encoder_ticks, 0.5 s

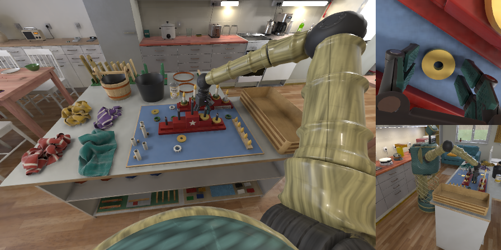R joints 129 42 28 99 -62 -56 32, 762 -358 31, 1 0 -100, -2 100 0, 70. Torso joints 558. Base. Head -20 43. Camera 129 -30 592, 69 -25 -68, -34 -94 0
3520,2522,2368,3178,1340,1410,2411,70,558,0,0,2048,1819,2537

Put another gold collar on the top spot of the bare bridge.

3516,2520,2366,3177,1339,1416,2412,70,558,0,0,2048,1820,2537
